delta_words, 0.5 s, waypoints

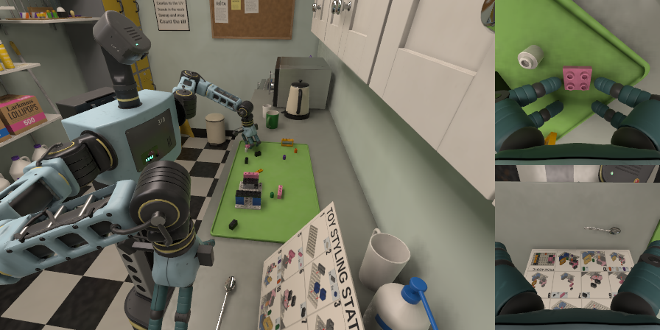R -104 414 224, 0 100 0, 12 0 99, 112, tips 19 -95 113, 19 94 113, -19 94 113, -19 -94 113. L 25 631 1138, 16 98 7, -40 0 92, 37, tips 19 27 111, 19 -27 111, -19 -27 111, -19 27 111. Base. Camera 636, 0 55 83, 100 0 0

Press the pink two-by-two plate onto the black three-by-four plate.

R near 1 tipaway 0i500500500m500500500r500500500 L left 1 down 1 tipaway 0 close 20t500490498i500510498m500510498r500490498 B500500500
